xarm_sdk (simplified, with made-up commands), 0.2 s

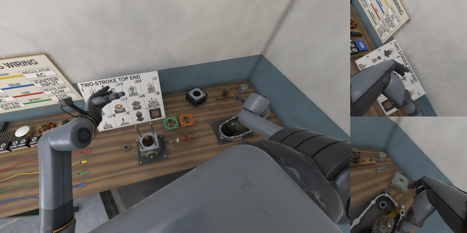R 257 -586 143, -5 -6 -100, 2 -100 6, 70, tips 16 -12 122, 29 105 124, 6 44 75, -13 40 66. L 549 -1 356, 37 -92 -10, -83 -38 40, 96, tips 17 13 122, 29 -106 123, 6 -107 125, -18 -107 121. Base. Camera 112 -34 739, 48 -27 -83, -48 -88 0
right.set_servo_cartesian([257.2, -586.4, 142.9, 176.8, 2.8, 0.9])
right.set_gripper_position(621)
right.move_thumb(16.4, -12.2, 121.9)
right.move_index(28.9, 104.9, 123.9)
right.move_middle(5.6, 44.0, 75.0)
right.move_ring(-13.1, 40.5, 66.4)
left.set_servo_cartesian([549.0, -0.6, 356.3, 104.6, -65.7, 8.6])
left.set_gripper_position(850)
left.move_thumb(16.8, 12.6, 122.0)
left.move_index(29.1, -106.0, 123.5)
left.move_middle(5.6, -106.9, 124.6)
left.move_ring(-18.0, -107.0, 121.0)
base.move(0.0, 0.0, 0.0)

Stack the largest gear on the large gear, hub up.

right.set_servo_cartesian([253.4, -590.2, 151.2, 175.7, 1.4, -0.4])
right.set_gripper_position(524)
right.move_thumb(16.9, -0.7, 123.9)
right.move_index(28.4, 99.9, 124.9)
right.move_middle(5.6, 44.2, 75.4)
right.move_ring(-13.2, 40.5, 66.5)
left.set_servo_cartesian([549.0, -0.5, 356.3, 104.6, -65.7, 8.6])
